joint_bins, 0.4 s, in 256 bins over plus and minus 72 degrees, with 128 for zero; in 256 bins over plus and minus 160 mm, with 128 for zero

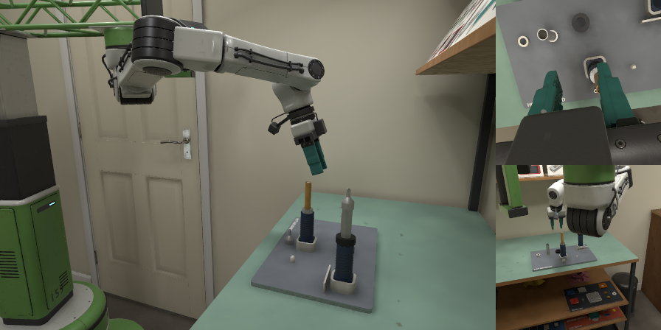R joints 65 101 -99 96 -97 68 -126, 857 -160 225, 33 -11 -94, -33 -94 0, 40. Torso joints 478. Base. Camera 733 -966 415, -7 97 -22, 100 7 -1

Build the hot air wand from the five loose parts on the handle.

112 115 121 113 115 123 133 108 130 128 128 128
